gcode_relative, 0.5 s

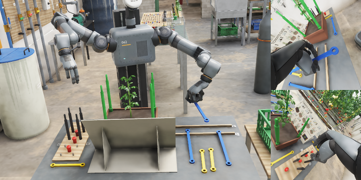R 496 -409 345, -2 1 -100, 99 17 -2, 29, tips 17 24 123, 26 70 125, 6 70 124, -13 40 67. L 620 219 149, 1 1 -100, -16 99 1, 2, tips 17 -33 107, 25 -57 109, 6 -45 64, -13 -42 57. Base. Camera 2014 -355 910, -90 16 -40, 21 97 -8

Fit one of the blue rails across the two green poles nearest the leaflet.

T1 G91 G1 X0.0 Y0.0 Z0.0 A0.0 B0.0 C0.0 S29.7
T2 G91 G1 X-0.3 Y-13.3 Z115.0 A0.4 B-0.6 C14.2 S0.0
